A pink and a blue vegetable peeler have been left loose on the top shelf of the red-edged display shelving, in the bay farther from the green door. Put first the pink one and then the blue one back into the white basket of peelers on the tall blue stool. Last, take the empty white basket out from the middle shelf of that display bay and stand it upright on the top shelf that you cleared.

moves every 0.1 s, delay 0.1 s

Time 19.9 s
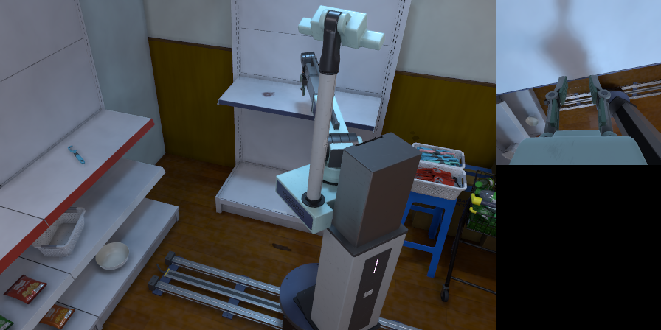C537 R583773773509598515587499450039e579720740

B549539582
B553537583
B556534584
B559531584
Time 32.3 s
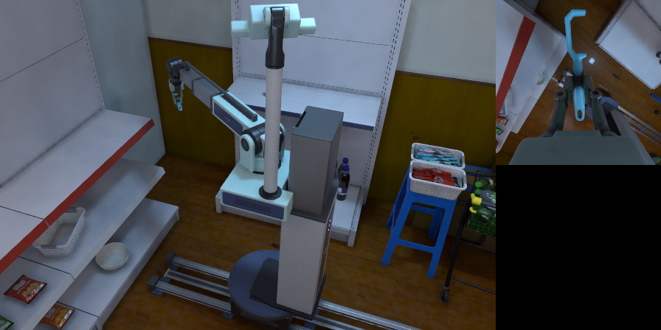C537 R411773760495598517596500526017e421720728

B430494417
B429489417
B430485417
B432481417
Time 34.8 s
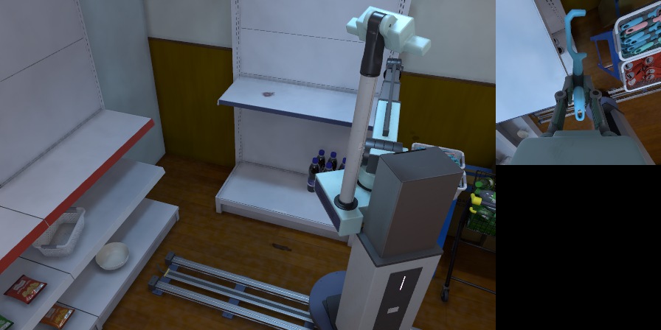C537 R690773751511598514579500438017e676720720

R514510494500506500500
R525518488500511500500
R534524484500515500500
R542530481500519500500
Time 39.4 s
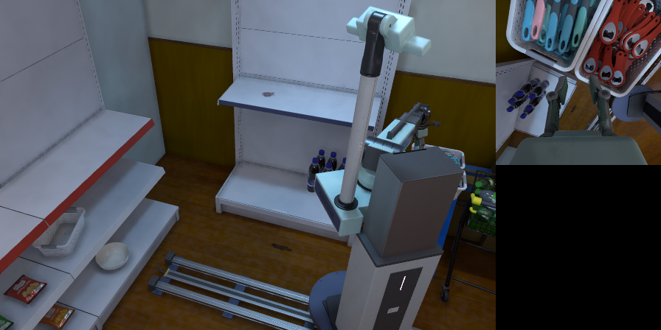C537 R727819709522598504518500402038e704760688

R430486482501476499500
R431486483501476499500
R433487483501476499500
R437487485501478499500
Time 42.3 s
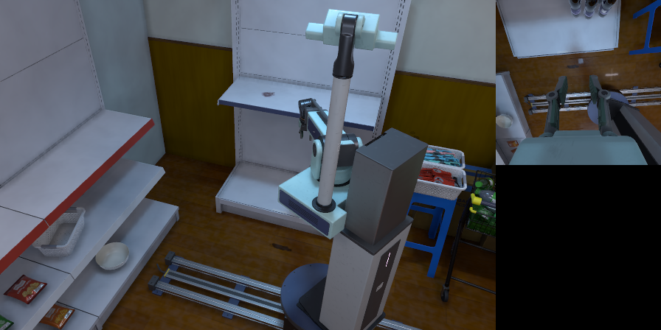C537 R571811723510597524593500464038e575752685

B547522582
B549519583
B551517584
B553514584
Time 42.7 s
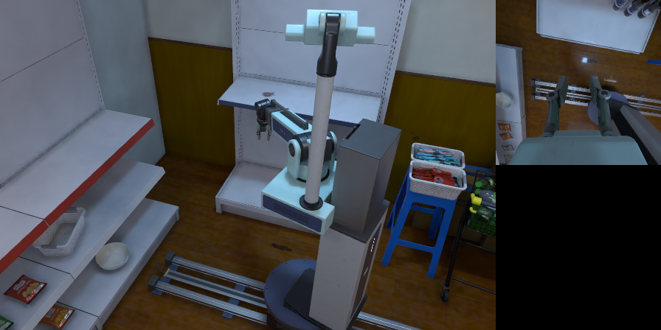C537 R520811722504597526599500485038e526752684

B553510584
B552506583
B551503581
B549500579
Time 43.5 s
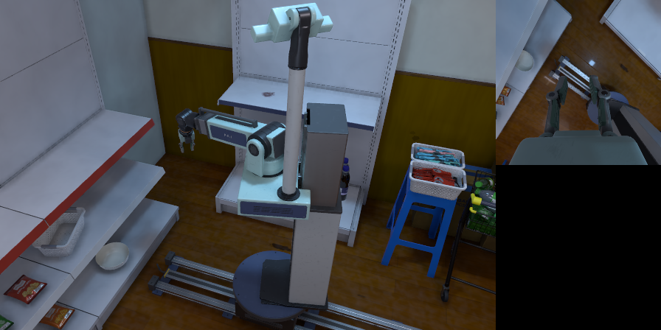C537 R414811694491597524593500536038e442752666

B533491561
B528489556
B524489551
B521491546
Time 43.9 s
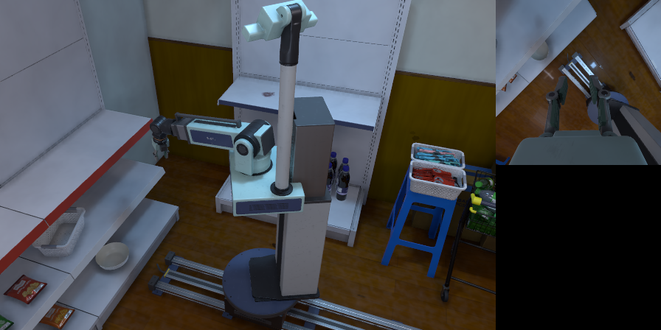C537 R385811676487597522585500552038e416752653

B518492540
B514492534
B511493527
B508495520
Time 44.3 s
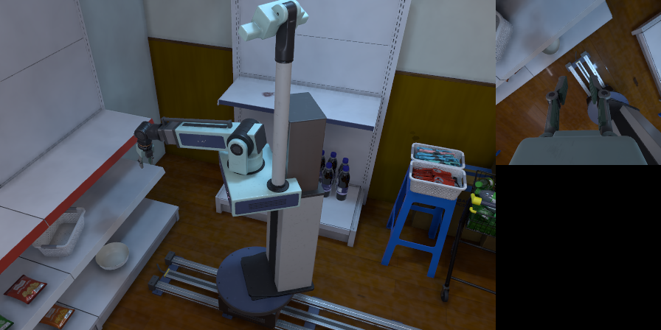C537 R369811663484597521579500562038e402752643

B506497514
B503498508
hold
hold
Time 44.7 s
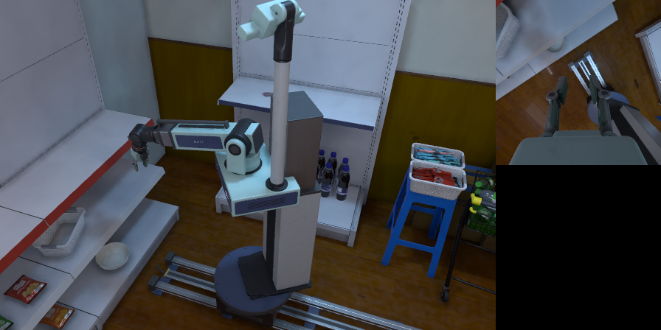C537 R365811659483597520576500565038e398752639

hold
hold
hold
R494504495501498501540
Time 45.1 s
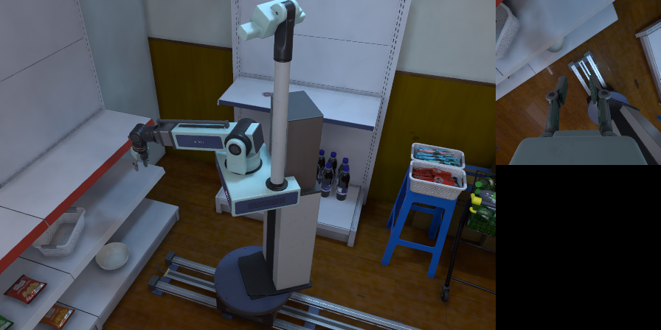C537 R365811659483597520576500565038e398752639

R486509490502497502540
R475516483503494503540
R466522476504492504540
R458527471505489505528
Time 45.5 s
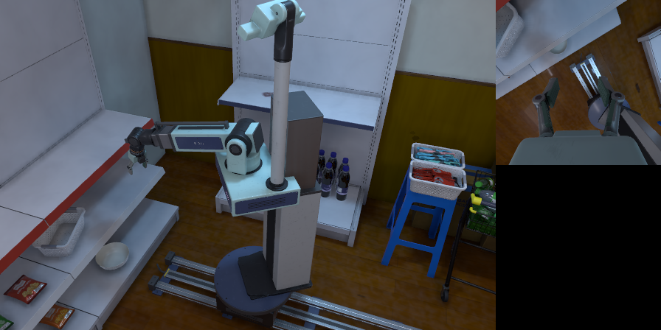C537 R361813656481596521574500567068e396754636

R453530467506488506500
R451531465506487507500
R450532464506487508500
R450532464505487508500
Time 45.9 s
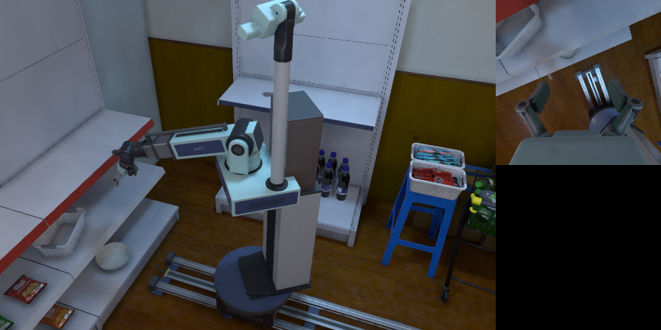C537 R345824645471592525564500577096e386763627

R450532464505487508500
R450532464505487508500
R450532464505487508500
R450532464504487508500
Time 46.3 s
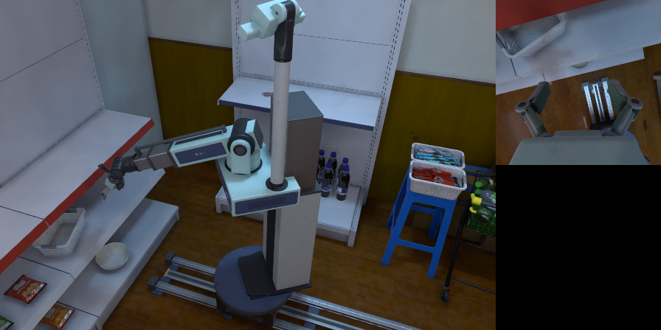C537 R328835633459588525552499586096e376775617

R450532464504487508500
R450532464503487509500
R450532463503487509500
R450531464503487509500
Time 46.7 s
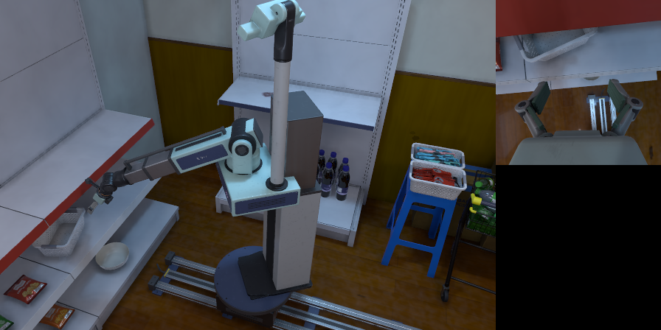C537 R312845621448582522539500592096e366787609

R450532464503487509500
R450532464502487509500
R450532463502487509500
R450532464501487509500
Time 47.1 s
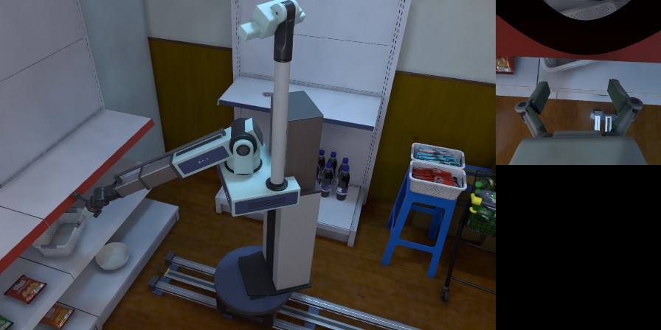C537 R295856610437576517525500597096e355800601

R450531463501487509500
R453530466501488509500
R456528468501489509500
R464523473501491507500
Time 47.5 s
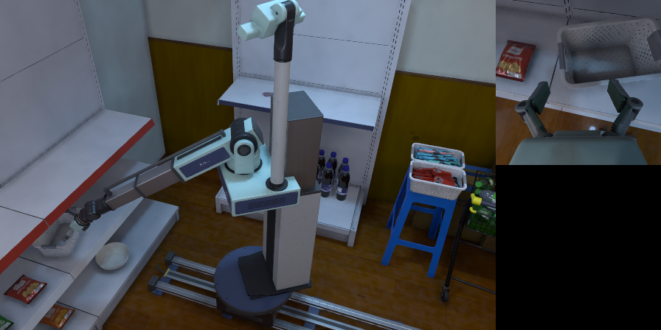C537 R279866598428569508511500599096e343813595

R473517480500493505500
R484511488
hold
R498502498500499501500
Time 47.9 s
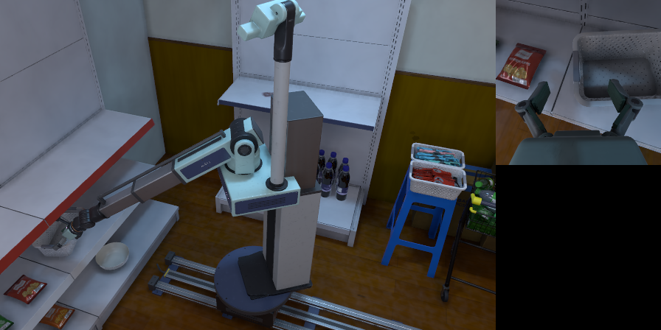C537 R270872592424565503504500600096e336822592

hold
hold
hold
R492505500
R484512500
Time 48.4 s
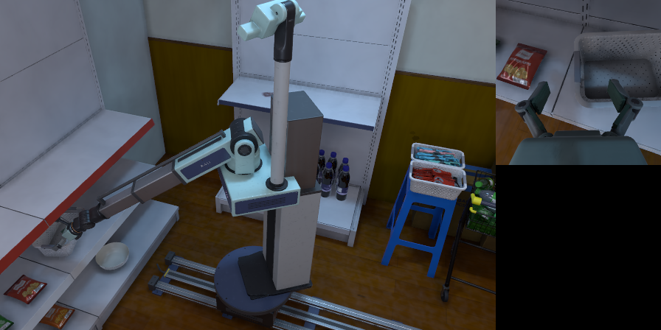C537 R270872591423564502503500600096e335823591

R475520500500499500500
R470525500
R472523500
R478518500
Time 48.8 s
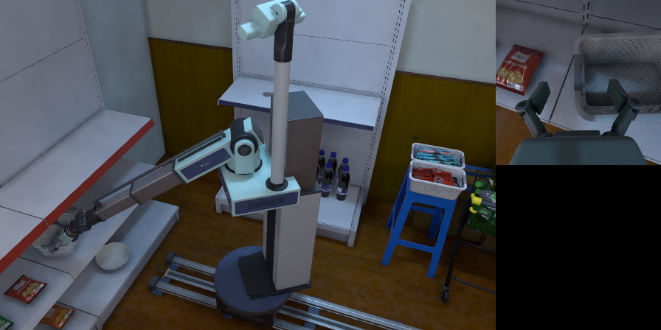C537 R264877591423564502502500600096e329828592

R487511500
hold
R498502500
hold
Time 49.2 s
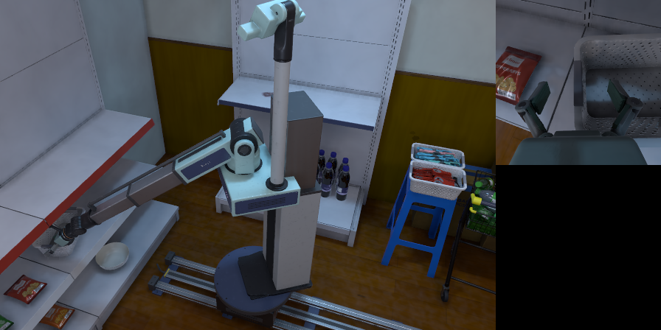C537 R258882591423564502502500600096e323833592

hold
R500500500500500500460
R500500500500500500460
R500500500500500500460
hold
R500500500500500500460
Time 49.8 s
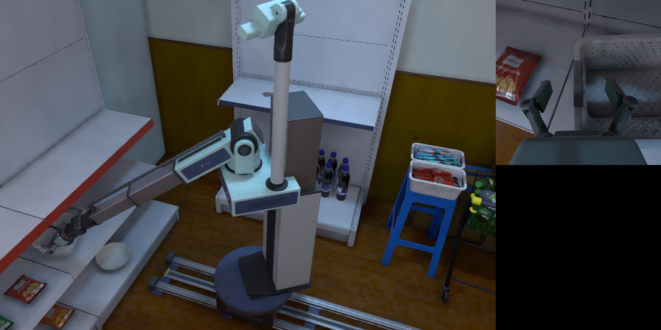C537 R258882591423564502502500600089e323833592

R500500500500500500460
R500500500500500500460
hold
hold
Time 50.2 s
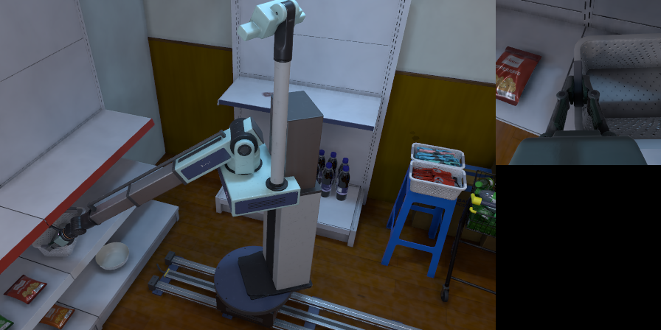C537 R258882591423564502502500600013e323833592

hold
R503496499
R507488497
R518479494500501500500
R532472490500504500500
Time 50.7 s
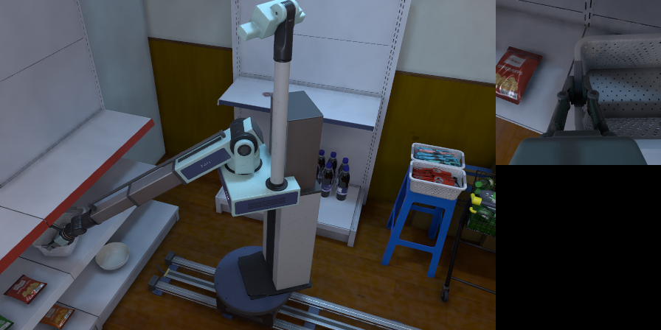C537 R259880591423564502502500600011e324832591

R545468486501506500500
R555467483501509500500
R561468481501510500500
R563469481501510500500
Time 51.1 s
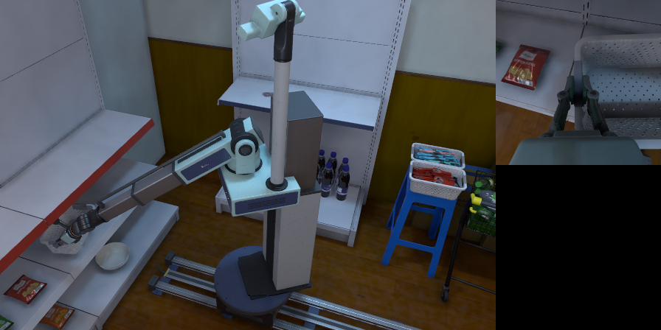C537 R271871587424565506508500600011e336822586

R563468481501510501500
R563467481500510501500
R561464482500510500500
R558459482500510500500
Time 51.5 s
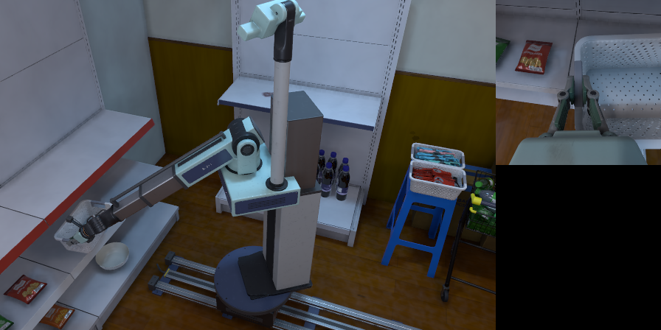C537 R295860580425564516521500598011e356812576

R553453484501509500500
R547447486501508500500
R539441489501506500500
R530435492500504500500
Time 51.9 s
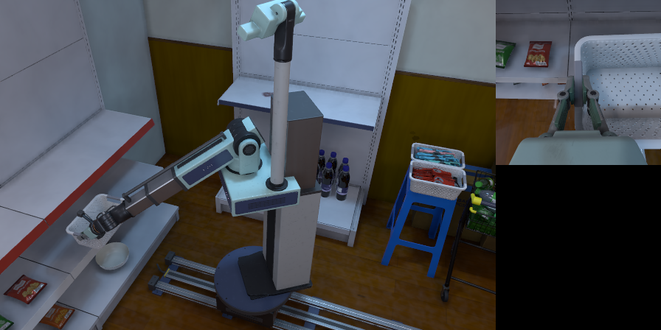C537 R310846575427564523530500595011e373798568

R522431495500503500500
R514429497
R508428499
R503427501
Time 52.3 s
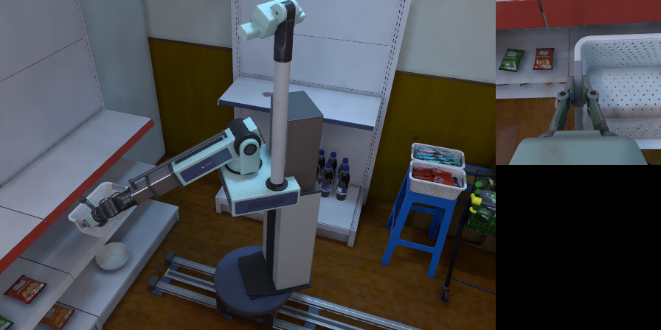C537 R319821573428565526535500594011e382779565

R499427502
R494427504
R484432508
R471439514
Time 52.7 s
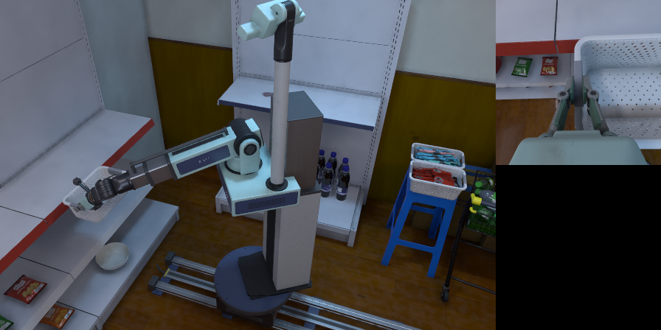C537 R318797573428565526535500594011e383758566

R457452520
R445467524
R438481527
R434493528
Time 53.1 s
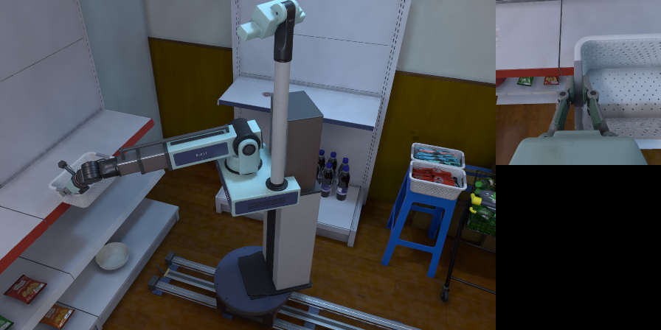C537 R304782580428565526535500594011e372744570

R433500528
R432504528
R432505528
R432505529
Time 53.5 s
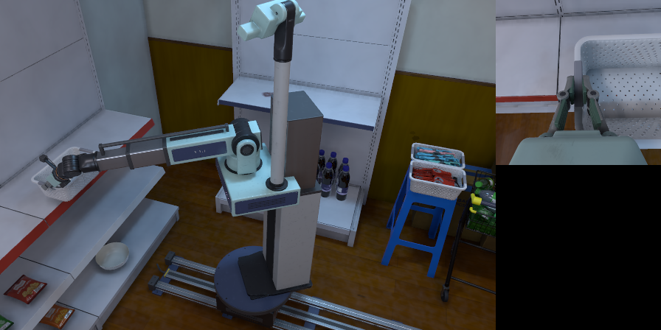C537 R282782589428564526535500594011e350743577

R434505529
R436506528
R445510524
R458516517
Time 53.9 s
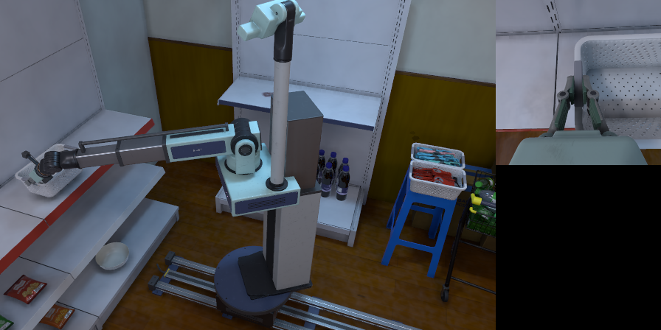C537 R260784598428564526535500594011e329745585

R474520511
R487520505
R496515502
R499509500
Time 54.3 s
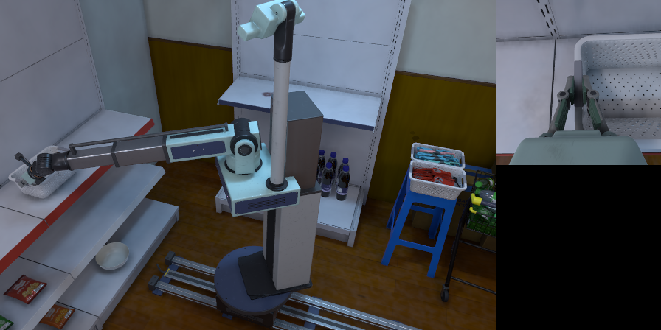C537 R252790602428564526535500594011e317750589

R500504500
hold
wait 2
R500500500500500500540
R500500500500500500540
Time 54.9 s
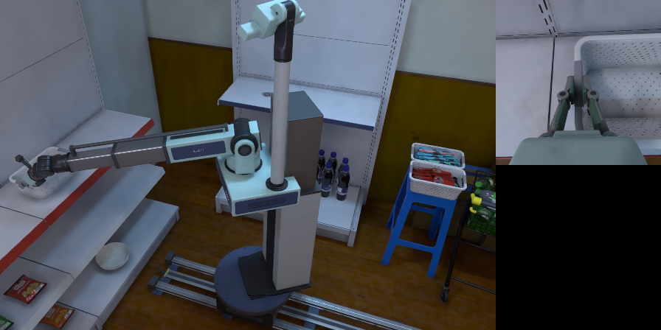C537 R251792602428564527535500594011e317753589

R500500500500500500540
R500500500500500500540
R500500500500500500540
R500500500500500500540
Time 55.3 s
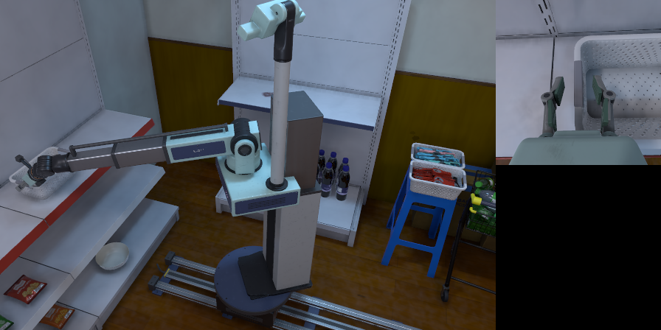C537 R251792602428564527535500594051e317753589

R500500500500500500537
hold
hold
hold
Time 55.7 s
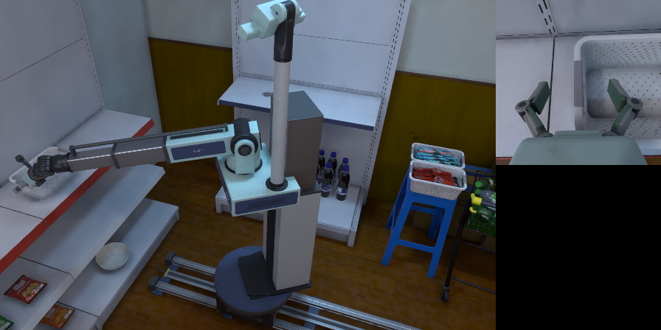C537 R251792602428564527535500594096e317753589

R503497499
R509492497
R518484493
R528476490
R536469486
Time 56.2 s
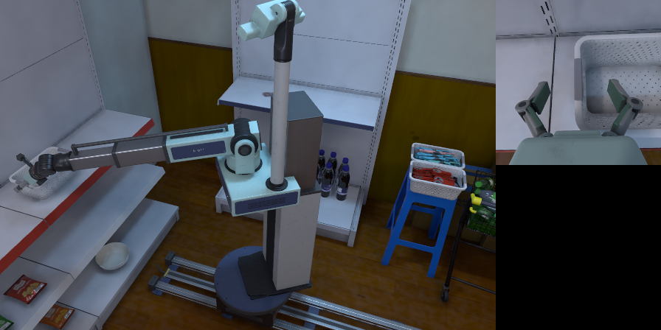C537 R255789601428564527535500594096e319751588

R542463484
R544460484
R543461484
R538467486
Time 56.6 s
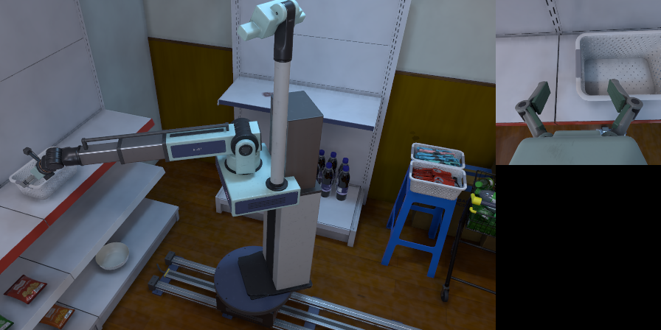C537 R266778596428564527535500594096e332741584

R530474489
R520482493
hold
hold
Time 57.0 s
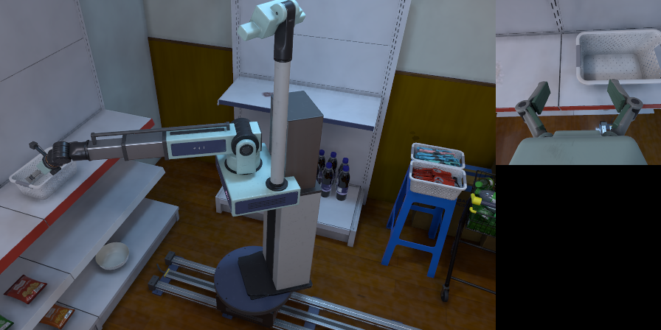C537 R277769592428564527535500594096e343732581

hold
hold
hold
hold
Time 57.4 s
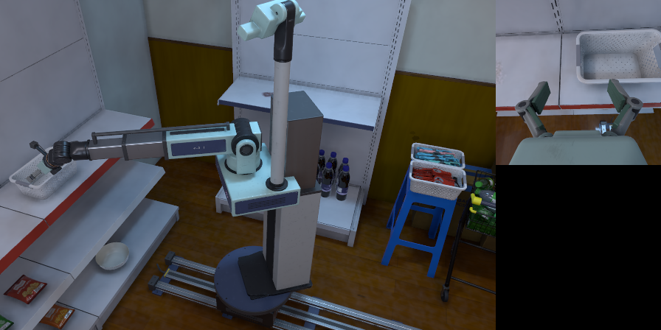C537 R278768592428564527535500594096e344732580

hold
hold
hold
hold
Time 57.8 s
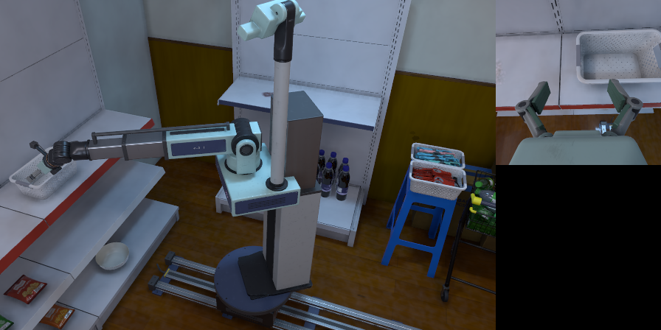C537 R278768592428564527535500594096e344732580

done
